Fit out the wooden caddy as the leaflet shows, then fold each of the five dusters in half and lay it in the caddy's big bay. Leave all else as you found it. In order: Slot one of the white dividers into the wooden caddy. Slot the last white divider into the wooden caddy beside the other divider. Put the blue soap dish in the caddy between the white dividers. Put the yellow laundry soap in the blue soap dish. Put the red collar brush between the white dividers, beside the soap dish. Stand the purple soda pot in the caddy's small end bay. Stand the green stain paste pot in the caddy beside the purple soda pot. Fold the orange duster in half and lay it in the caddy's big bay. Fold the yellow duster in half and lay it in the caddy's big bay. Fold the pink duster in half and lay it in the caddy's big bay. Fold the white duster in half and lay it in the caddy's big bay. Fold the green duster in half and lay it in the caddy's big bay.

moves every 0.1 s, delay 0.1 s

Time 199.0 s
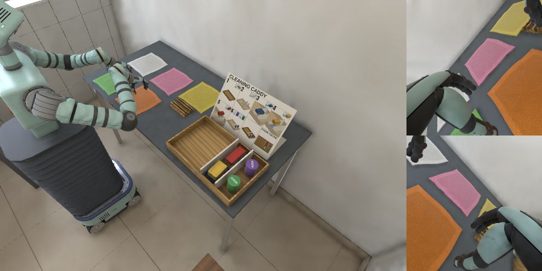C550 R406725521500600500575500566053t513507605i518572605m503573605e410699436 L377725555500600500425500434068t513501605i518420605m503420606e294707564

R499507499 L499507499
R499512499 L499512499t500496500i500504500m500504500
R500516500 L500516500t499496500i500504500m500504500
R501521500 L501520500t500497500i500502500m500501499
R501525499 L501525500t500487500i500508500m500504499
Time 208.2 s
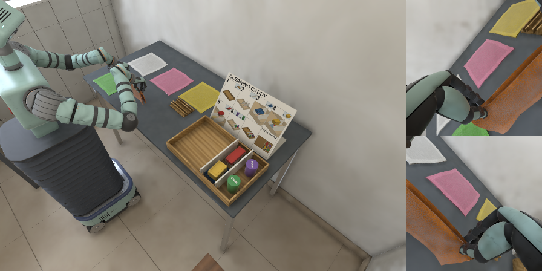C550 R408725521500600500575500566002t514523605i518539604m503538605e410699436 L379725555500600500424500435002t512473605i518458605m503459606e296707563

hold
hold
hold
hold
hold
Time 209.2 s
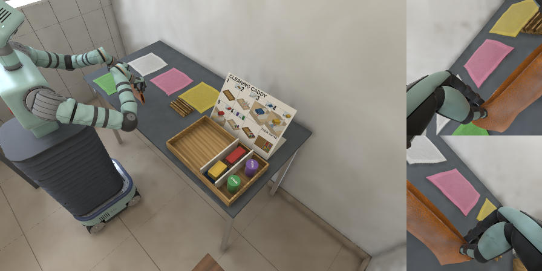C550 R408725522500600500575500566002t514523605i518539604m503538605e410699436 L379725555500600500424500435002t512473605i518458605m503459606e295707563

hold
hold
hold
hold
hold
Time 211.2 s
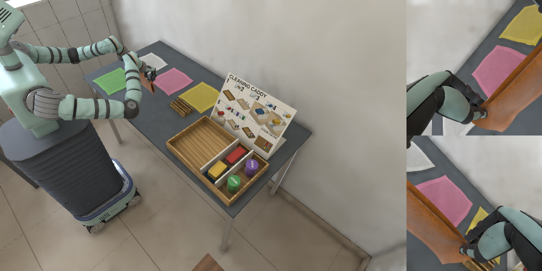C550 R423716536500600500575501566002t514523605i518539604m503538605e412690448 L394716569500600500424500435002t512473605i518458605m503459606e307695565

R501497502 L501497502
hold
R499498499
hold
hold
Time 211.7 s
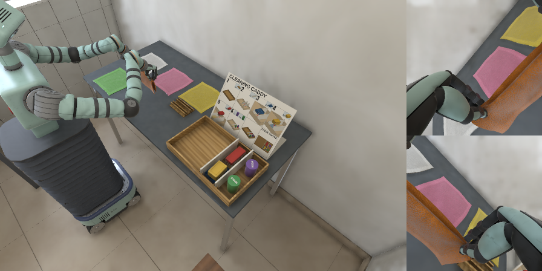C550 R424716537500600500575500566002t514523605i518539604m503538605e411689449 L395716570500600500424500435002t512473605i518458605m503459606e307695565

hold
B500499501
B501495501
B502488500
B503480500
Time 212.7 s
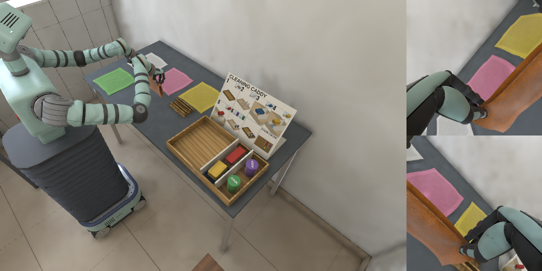C550 R440716525500600500575500566002t514523605i518539604m503538605e430689435 L410716557500600500425500434002t512473605i518458605m503459606e325695551

B510444502
B511440501
B511436501
B512433502
B512432502
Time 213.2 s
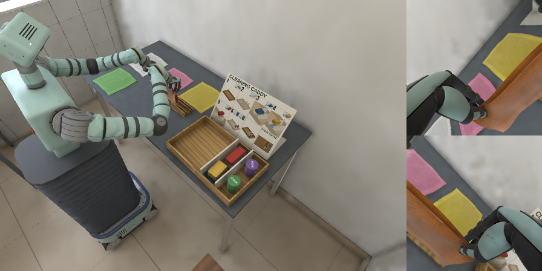C550 R465716505500600500575500567002t514523605i518539604m503538605e457689414 L436716537500600500425500434002t512473605i518458605m503459606e351695529

B512432502
B512431502
B512432502
B512434502
B512436501
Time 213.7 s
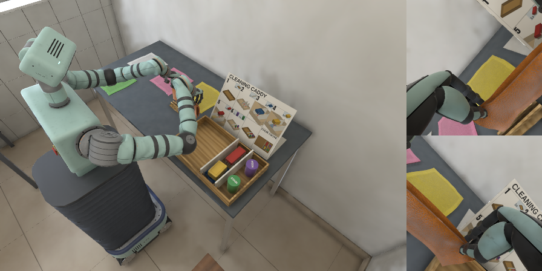C550 R495716482500600500574500567002t514523605i518539604m503538605e487689391 L466716514500600500426500433002t512473605i518458605m503459606e380695506

B511439501
B510443502
B509447502
B508453501
B507459501
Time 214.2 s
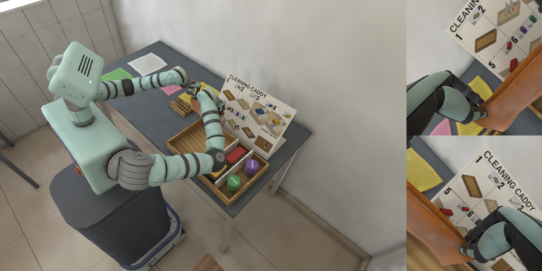C550 R521716462500600500574500568002t514523605i518539604m503538605e512689373 L491716494500600500426500433002t512473605i518458605m503459606e405695487

B506465501
B505471501
B504478501
B503486500
B501494500
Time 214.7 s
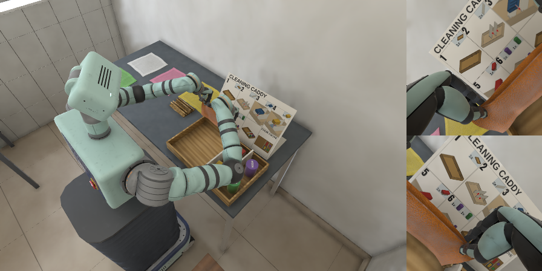C550 R534716452500600500573500568002t514523605i518539604m503538605e524689364 L504716484500600500426500432002t512473605i518458605m503459606e416695478

hold
hold
hold
hold
hold
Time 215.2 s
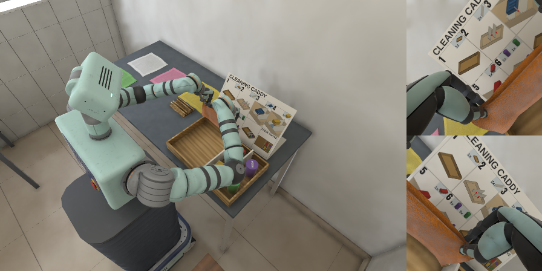C550 R534716452500600500573500568002t514523605i518539604m503538605e524689364 L504716485500600500426500432002t512473605i518458605m503459606e416695477

hold
hold
hold
hold
hold
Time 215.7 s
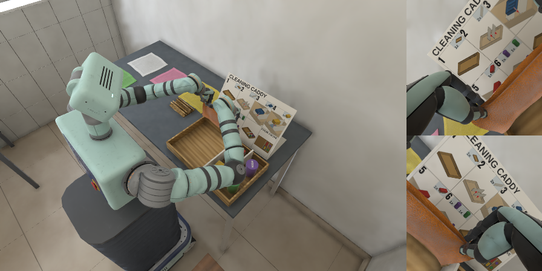C550 R534716452500600500573500568002t514523605i518539604m503538605e524689364 L504716484500600500426500433002t512473605i518458605m503459606e416695477

hold
hold
hold
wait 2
R499499499 L499499499
R500501498 L500501498
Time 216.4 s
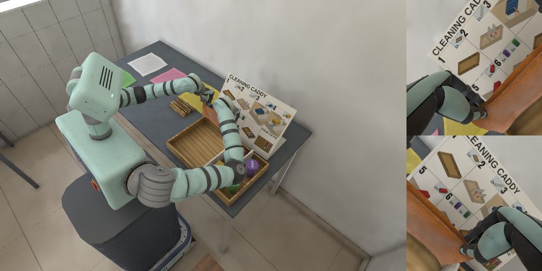C550 R534716452500600500573500568002t514523605i518539604m503538605e524689364 L504716484500600500426500432002t512473605i518458605m503459606e416695477

R500505497 L500505498
R501508496 L500508497
R501510496 L501510496
R501514496 L501513496
R501517496 L500517497
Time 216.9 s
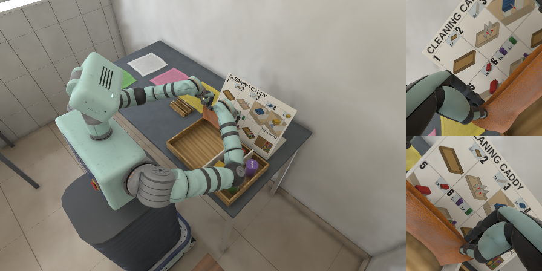C550 R535721451500600500573500568002t514523605i518539604m503538605e523692361 L505721483500600500426500432002t512473605i518458605m503459606e416697476

R500518498 L500519498
R499519499 L499519499
R498520499 L498519499500500499500
R497518498 L497518498
R494515494501500499500 L494515495
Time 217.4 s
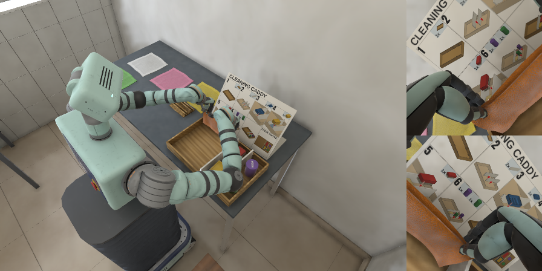C550 R535732450500600500573500568002t514523605i518539604m503538605e521697360 L505732483500600500426500432002t512473605i518458605m503459606e414702474

R492511491 L491512492501500499500
R490509490501500499500 L489509490
R489508489501500498500 L488508489501500499500
R488508489501500498500 L489508490501500498500
R488509490502500499500 L489508490501500498500
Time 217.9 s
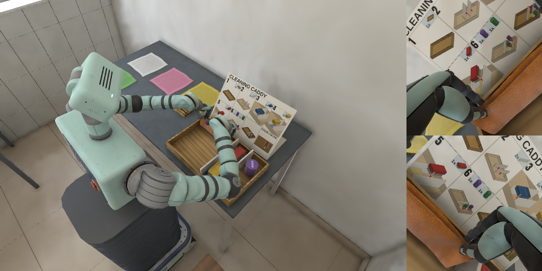C550 R530739446502600502573497568002t514523605i518539604m503538605e520702354 L500739478502600502426503432002t512473605i518458605m503459606e408708472

R489509490502500499500 L488509489502500499500
R489509489501500498500 L488509490502500499500
R489509489501500498500 L489509490501500498500e490506499
R489508490502500498500 L489509489501500498500
R489509490502500498500e498505490 L489508490502500498500
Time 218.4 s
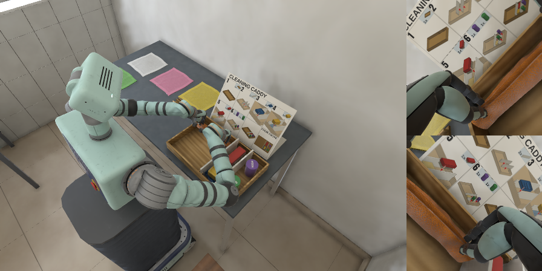C550 R524745440505600505573493568002t514524605i518539604m503538605e517708348 L494745473506600504427507433002t512473605i518458606m503459606e401712471

R490509490502500498500 L489509491502500498500
R490508491 L490508491502500498500
R491507492502500499500 L491507492502500498500
R492507492502500498500 L492508492502500498500
R492507492502500497500 L492508492502500498500
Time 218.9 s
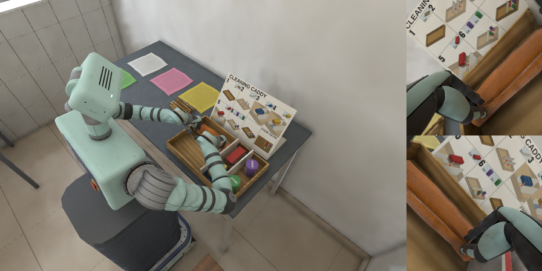C550 R519750436509599509573488567002t514524604i518539604m503538605e515711343 L489750468510599508427512433002t512473605i518458606m503459607e395716468

R492507493 L492507493
R493506493502500498500 L493506493502500498500
R494505494 L494505494
R495503496501500499500 L495503496501500499500
R497501498
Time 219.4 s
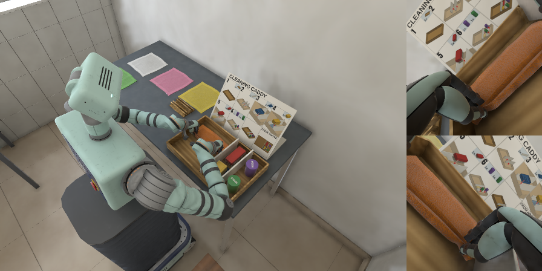C550 R516754433512599511573483567002t514524604i518539605m503538605e513714339 L486754465513599511427517433002t512473605i518458606m503458607e392719467

R499500499
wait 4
L500499499
hold
hold
Rt502531487i497481489
Rt501524492i498489494m501497497 Lt503475490i498514493m501506495
Rt500509498i500506501m500509500 Lt501491497i500498499m500493500
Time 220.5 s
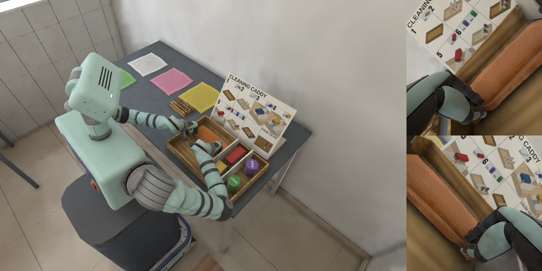C550 R515754432512599512572483567002t514524604i518540605m503539605e513714339 L486754465513599511427517433003t512473605i518457606m504458607e392719466

Rt499499500i500515501m500516500 Lt500503499i500488500m500487499
Rt498497500i500516501 Lt500506499i499485500m499488499
Rt498495500i499515499m500514499 Lt500508500i498487499m500489498
Ri499507499m500506500 Lt500505500i499494499m500495499
Rt500499500i500501499 Lt500501500i500499500
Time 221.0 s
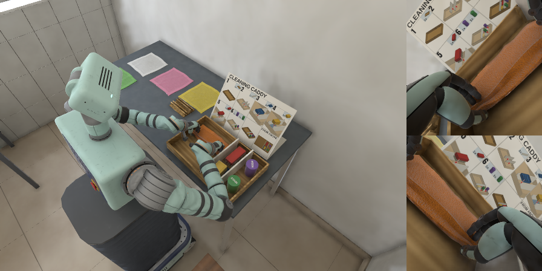C550 R516754432513599512572483567023t512522604i518558605m503558605e513714339 L486754465513599511427517433024t513479604i517442605m504442605e392719466

Rm500499500 Li500501500m500501500
Rm500499500
Li500501500
Lm500499500
Lt500495499i500503500m500501500
Lt501491498i500505499m500502500
Lt500501500i500499500m500501500
Li500498500
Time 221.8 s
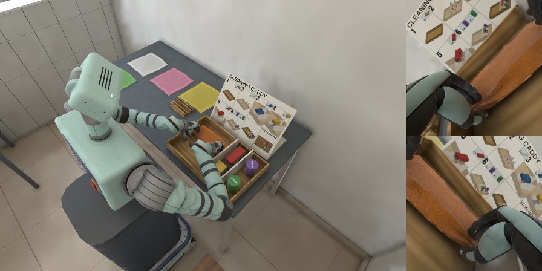C550 R515754432513599512572483567022t513522604i518557605m503557605e513714339 L486754465513599511427517433015t513473603i518446605m504444605e392719466

R500498499
hold
hold
hold
R499495499t500494500i500506500m500506500 L499495499t500506500i500494500m500493500
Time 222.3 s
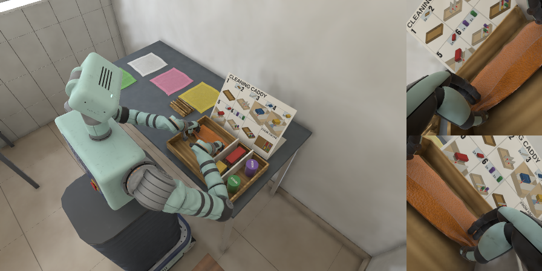C550 R516754432513599512572483567022t513522604i518557605m503557605e513714339 L486754465513599511427517433022t513478604i518443605m504444605e392719466

R499490499t500488500i500512500m500512500 L499490499t500512500i500488500m500488500
R499485499499500501500t500485500i500515500m500515500 L499485499499500501500t500515500i500485500m500485500e503496504
R499481499 L499481499e505496504
R499479499499500501500 L499479500499500501500e505497503
R499477500498500502500 L499477500498500502500e507497502
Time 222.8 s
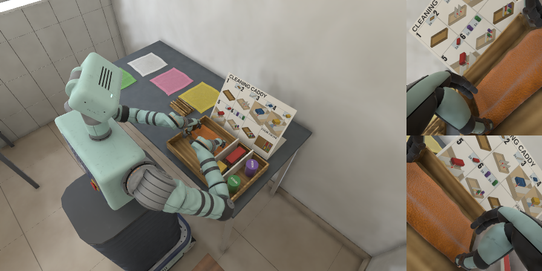C550 R515746432511599510573485567052t513507604i518572605m503572605e514713340 L486747464511599510427515433052t512493604i518428605m504428605e393718468

R501474501497500503500e507491510 L501474501497500503500e511496502
R502471502496500504500e508489512 L502471502497500504500e515494502
R502471503496500504500 L503471503496500505500e517493502
R502471503496500504500 L503472503496500504500
R503475502496500503500 L502475502497500503500
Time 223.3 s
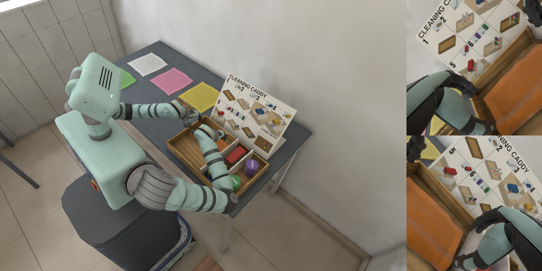C550 R517732433504600504573495568054t513506604i518573605m503573605e518708346 L487732465504600503426505433054t512494604i518428605m504428605e400715469

R502480502497500503500 L501479502498499503500
R501484502498500502500 L501484501498500503500
R500489501499500501500 L501489501
R499494500 L500493500
hold
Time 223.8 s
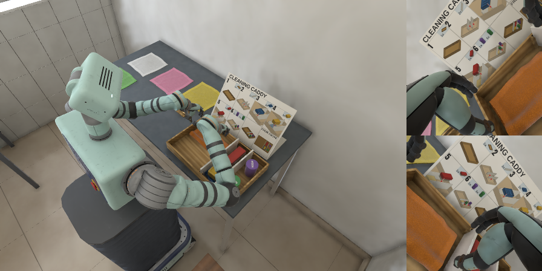C550 R517725434500600500573499568054t513506604i518573605m503573605e519705349 L488725466500600500426500433054t512494604i518428605m504428605e405713468

R499498499
hold
hold
B502506500
B504516500
R498499503499500500500 B507527501
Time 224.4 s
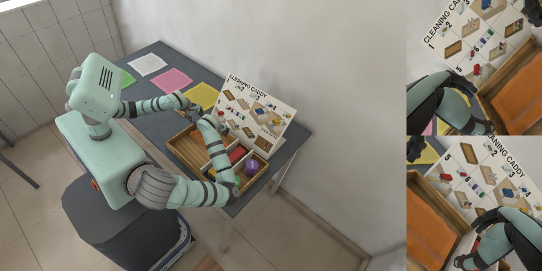C550 R517725435500600501573499568054t513506604i518573605m503573605e517705352 L487725468500600501426501433054t512494604i518428605m504428605e403713471

L496500505 B509538502
B512547502
B514554501
B514559501
B515561502
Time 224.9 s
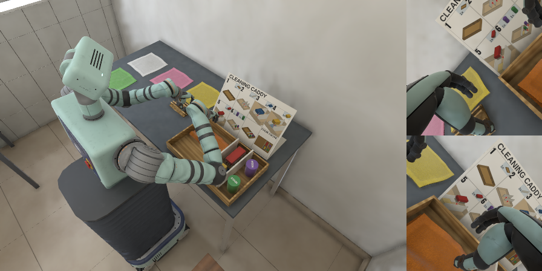C550 R502725462500600500573500568054t513506604i518573605m503573605e504705378 L472725494500600500427500432054t512494604i518428605m504428605e389713496

B515561502
R499498499 B515559502
B514555502
B512549502
B510541502
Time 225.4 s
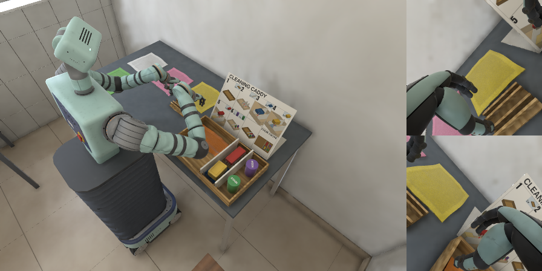C550 R485725491500600500573500569054t513506604i518573605m503573605e489705406 L455725523501600500427500432054t512494604i518428605m504428605e373713524

B508531501
B505520500
B502509500
hold
hold
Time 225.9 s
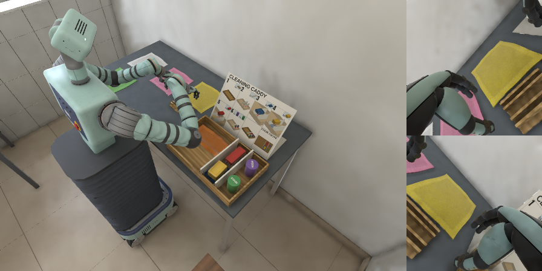C550 R481725499500600500572500569054t513506604i518573605m503573605e484705415 L450725531500600500427500432054t512494604i518428605m504428605e368713532

hold
hold
hold
hold
hold
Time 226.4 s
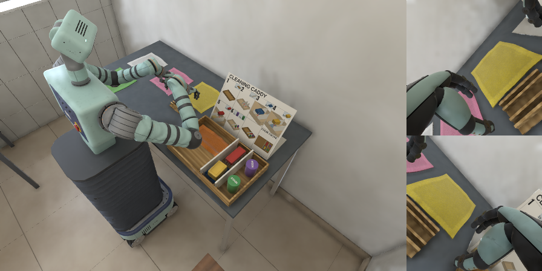C550 R481725500500600500572500569054t513506604i518573605m503573605e484705415 L451725531500600500427500432054t512494604i518428605m504428605e368713532

hold
R502500501 L502500501
R505502505 L505502505
R508504509 L508503509
R510505512 L510505512
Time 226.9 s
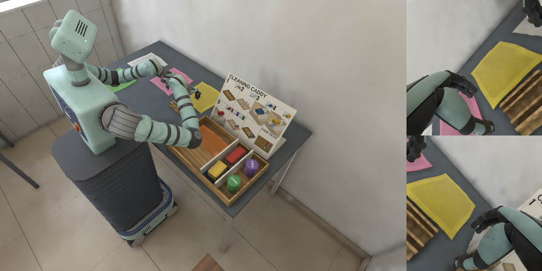C550 R483726502500600500572500569054t513506604i518573605m503573605e484704416 L453726533500600500427500431054t512494604i518428605m504428605e369712533

R514507515 L514507515
R517509518 L517509518
R520510522 L520510522
R523512524 L523512525
R526513527 L525513527
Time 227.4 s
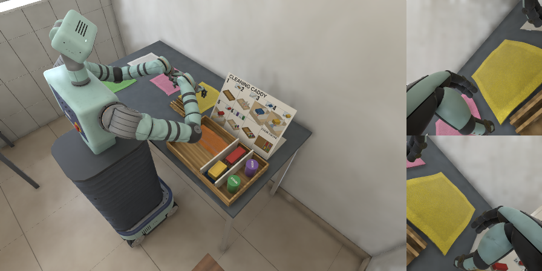C550 R494733513500600499572501569054t513506604i518573605m503573605e484701423 L464733545499600500427500431054t512494604i518428605m504428605e375707535

R526514528 L526514527
R525516526 L525515526
R523517523 L522516524500499499500
R518518519 L518518519
R513520514 L514520514501500499500
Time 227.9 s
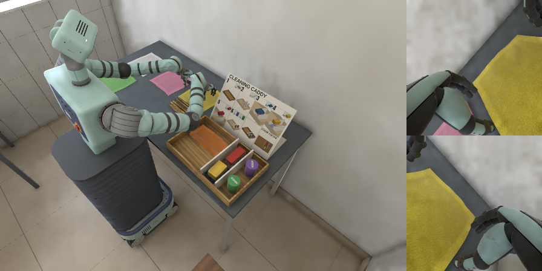C550 R508743527499600499572501569054t513506604i518573605m503573605e480696437 L477743559499600499428499431054t512494604i518428605m504428605e386699533

R509521509 L509520509
R505520505 L505520504
R502516503 L502517502
R501513501 L501513501
R500509500 L500508500
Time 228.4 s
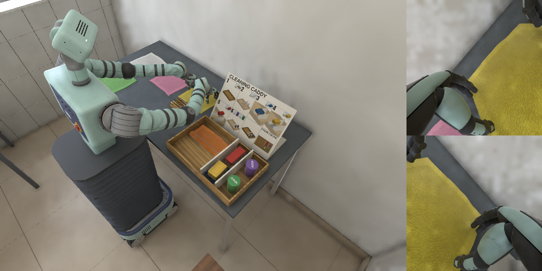C550 R511754530500600500572500569054t513506604i518573605m503573605e475696443 L481754562500600500428500431054t512494604i518428605m504428605e392697529

R499506499 L499505499
R499505499 L499505499
R499504499 L499504499
R499504499 L498503500
R498503499 L498503499
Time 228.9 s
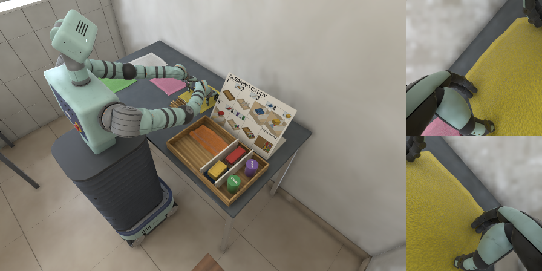C550 R511758530500600500572500569054t513506604i518573605m503573605e474696444 L481757562500600500428500431054t512494604i518428605m504428605e393697528

hold
Ri500500501 L499499499
L499499499
R499500499 Lt500500501
Ri499500500 Lm500499501
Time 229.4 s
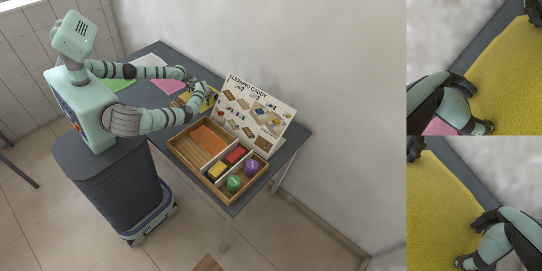C550 R511758530500600500572500569054t512506604i518573606m503573605e473696445 L481758562500600500428500431054t512494604i518427605m504428605e393697527

Rt501499500
Rt501503500i500499500m500497500 Lt501497500i500504500m500503500
Rt500505500i500496500m500495500 Li500506501m500505500
hold
Rt500505500i500496500m500495500 Lt500496500i500505500m500505500
Rt500505500i500496500m500495500 Lm500505500
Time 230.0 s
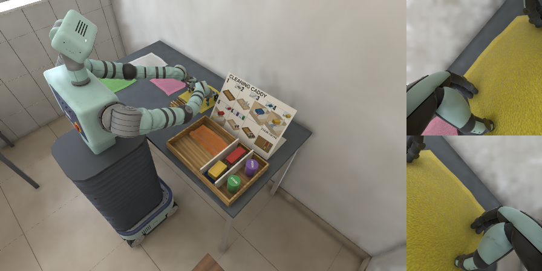C550 R511758531500600500572500569050t512508604i518571606m503570605e473696445 L481758562500600500428500431048t513492605i517432606m503431605e394697527

Ri500496500 Lt500496500i500505500m500505500
Rt501505500i500496500m500495500 Lt500496500i500505500m500505500
Ri500496500m500495500 Li500505500m500505500
Rt501505500i500495500m500495500 Lt500496500i500506500m500506500
Rm500495500 Lt500496500i500506500m500506500
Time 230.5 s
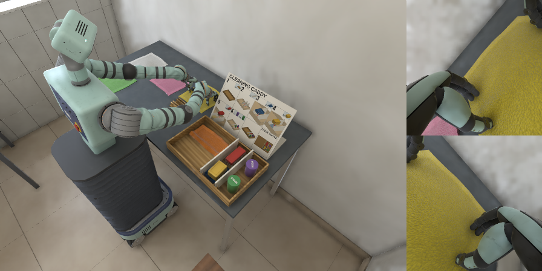C550 R511758531500600500572500569044t512510604i518568606m503566605e473696445 L481758562500600500428500431040t513489605i517437606m503436606e393697527

Rt501500500i500495500m500495500 Lt500495500i500506500m500506500
Rt500499500i500495500m500495500 Lt500495500i500507500m500506500
Ri500494500m500494500 Lt500495499i500507499m500506499
Ri500493500 Lt500494499i500508499m500507499
Ri500493499m500494499 Lt500494499i500508499m500507499
